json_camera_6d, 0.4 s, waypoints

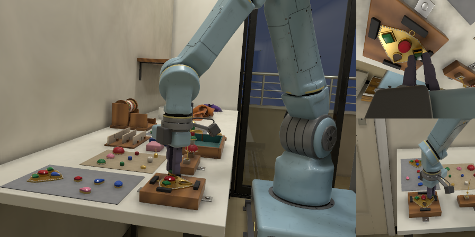R -7 110 660, -5 99 15, -55 -15 82, 12. Camera 253, 5 -99 -14
{"arm": {"position": [-0.007, 0.110, 0.660], "rotation": [-0.832, 0.040, -0.553, -0.552, -0.150, 0.820], "gripper": 0.012}}

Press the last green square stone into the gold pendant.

{"arm": {"position": [-0.008, 0.125, 0.661], "rotation": [-0.840, 0.038, -0.541, -0.540, -0.151, 0.828], "gripper": 0.000}}
